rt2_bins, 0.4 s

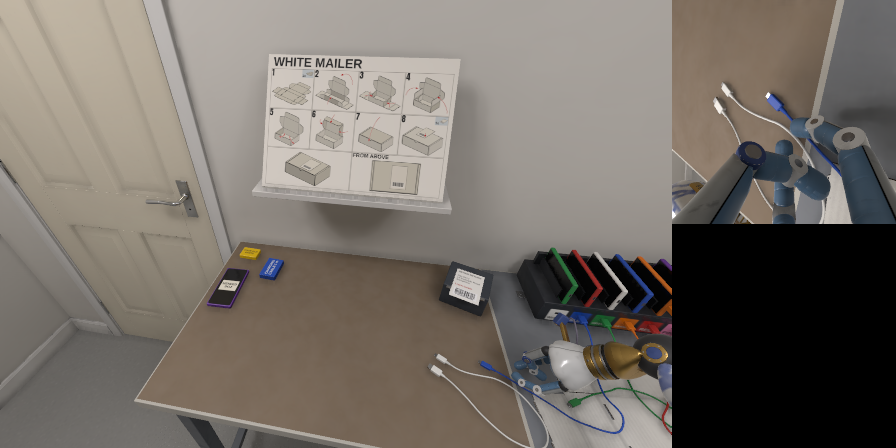R 444 -180 51, 26 56 -79, -33 -72 -62, 24, tips 0 28 102, 13 8 146, -13 8 146. Base. Camera 26 166 720, 79 13 -60, 17 -99 0

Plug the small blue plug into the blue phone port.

0 131 135 125 124 132 124 214 128 128 128 128 128 128 128 128 128 128 128 128
